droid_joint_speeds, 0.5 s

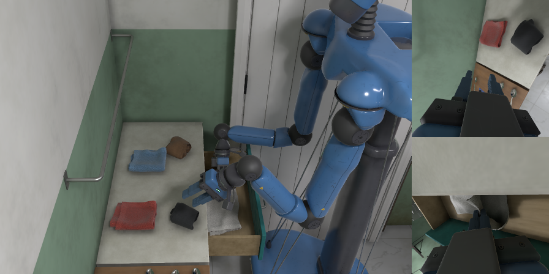R joints 9 -5 98 30 -97 -6, 397 -155 708, 0 50 -87, 0 -87 -50, 4. L joints 6 4 139 10 -93 -93, 534 226 1020, 76 -9 -64, -64 0 -77, 39. Torso joints 626. Base. Camera 543 1187 2014, -4 -79 -62, -100 4 2

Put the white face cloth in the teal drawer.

[0.30, 0.10, -0.41, 0.14, 0.06, -0.38, 0.95, 0.00, 0.00, 0.00, 0.00, 0.00, 0.00, 0.59, 0.000, 0.000, 0.000, 0.000]
